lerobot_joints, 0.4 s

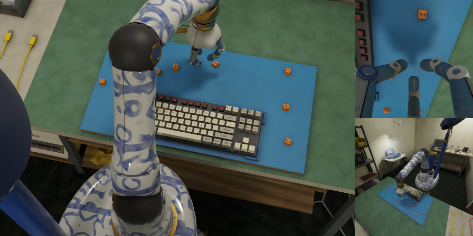R joints -13 29 -25 98 14 56 4, 530 -47 962, 0 0 -100, 94 -35 0, 24, tips 0 -20 146, 17 10 147, -17 10 147. Torso joints 524. Base. Camera -254 -189 2132, 44 13 -89, 22 -97 -3
{"j1.pos": -13.2, "j2.pos": 29.0, "j3.pos": -25.0, "j4.pos": 97.7, "j5.pos": 14.2, "j6.pos": 56.4, "j7.pos": 3.7, "grip.pos": 17, "thumb_x.pos": 0.0, "thumb_y.pos": -19.9, "thumb_z.pos": 146.4, "index_x.pos": 17.2, "index_y.pos": 9.9, "index_z.pos": 146.7, "middle_x.pos": -17.0, "middle_y.pos": 9.9, "middle_z.pos": 146.7, "t1.pos": 524.1, "forward.pos": 0.0, "left.pos": 0.0, "turn_left.pos": 0.0}

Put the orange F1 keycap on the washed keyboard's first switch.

{"j1.pos": -25.4, "j2.pos": 30.6, "j3.pos": -24.5, "j4.pos": 104.0, "j5.pos": 16.5, "j6.pos": 49.1, "j7.pos": 25.1, "grip.pos": 17, "thumb_x.pos": 0.0, "thumb_y.pos": -19.6, "thumb_z.pos": 146.4, "index_x.pos": 17.0, "index_y.pos": 10.5, "index_z.pos": 147.0, "middle_x.pos": -16.9, "middle_y.pos": 10.4, "middle_z.pos": 146.9, "t1.pos": 524.1, "forward.pos": 0.1, "left.pos": -0.2, "turn_left.pos": 0.0}
